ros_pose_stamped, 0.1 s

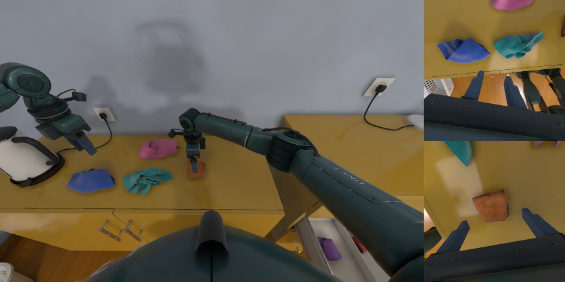R 506 69 320, 0 -1 -100, 100 3 0, 105. L 418 393 479, 0 0 -100, -33 -94 0, 40. Base. Head 0 43. Camera 112 0 798, 73 0 -68, 0 -100 0
right_pose: {position: {x: 0.5056, y: 0.0686, z: 0.3202}, orientation: {x: 0.696, y: 0.718, z: -0.001, w: 0.003}}
right_gripper: {position: 0.1050}
left_pose: {position: {x: 0.4179, y: 0.3929, z: 0.4795}, orientation: {x: 0.986, y: -0.169, z: 0.001, w: 0.001}}
left_gripper: {position: 0.0404}
base: {forward: 0.0000, left: 0.0000, turn_left: 0.000}
head: {pan: -0.001, tilt: 0.752}

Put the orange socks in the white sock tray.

right_pose: {position: {x: 0.5056, y: 0.0696, z: 0.3112}, orientation: {x: 0.693, y: 0.721, z: -0.001, w: 0.003}}
left_pose: {position: {x: 0.4180, y: 0.3926, z: 0.4794}, orientation: {x: 0.986, y: -0.170, z: 0.001, w: 0.001}}
base: {forward: 0.0001, left: 0.0001, turn_left: 0.000}
head: {pan: 0.000, tilt: 0.752}
